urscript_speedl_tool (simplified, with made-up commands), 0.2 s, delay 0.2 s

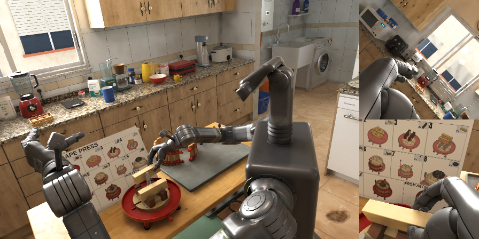R -184 637 931, -46 81 -36, -61 0 79, 20, tips 15 28 124, 23 63 125, 6 64 125, -10 43 56, -22 41 51. L -345 269 574, 1 -2 100, 99 16 0, 96, tips 15 12 123, 21 -106 124, 4 -106 125, -13 -107 122, -28 -104 102. Base. Camera 1622, -4 41 91, 100 10 0

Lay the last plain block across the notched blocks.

right: speedl(in_tool([0.011, -0.018, 0.012, 0.00, 0.00, 0.00]), a=5)
right: rq_move(240)
right: set_thumb([0.000, 0.000, 0.000])
right: set_index([0.000, 0.000, 0.000])
right: set_middle([0.000, 0.000, 0.000])
right: set_ring([0.000, 0.000, 0.000])
right: set_little([0.000, 0.000, 0.000])
left: speedl(in_tool([0.000, 0.000, 0.000, 0.00, 0.00, 0.00]), a=5)
left: rq_move(0)
left: set_thumb([0.000, 0.000, 0.000])
left: set_index([0.000, 0.000, 0.000])
left: set_middle([0.000, 0.000, 0.000])
left: set_ring([0.000, 0.000, 0.000])
left: set_little([0.000, 0.000, 0.000])
set_base([0.000, 0.000, 0.00])
